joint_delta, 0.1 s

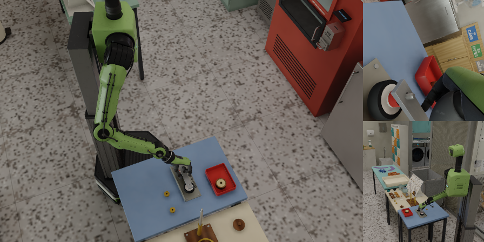R joints -24 31 87 -19 -7, 345 -415 63, 18 -50 -85, 94 34 0, 19, tips 15 23 124, 15 70 125, 6 44 66, -11 42 58. Torso joints 903. Base. Camera 302 -1341 1882, 1 57 -82, 100 -2 0

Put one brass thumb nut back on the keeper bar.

R499502502498502502t500497500i500502500m500499505r500500506 B500500500
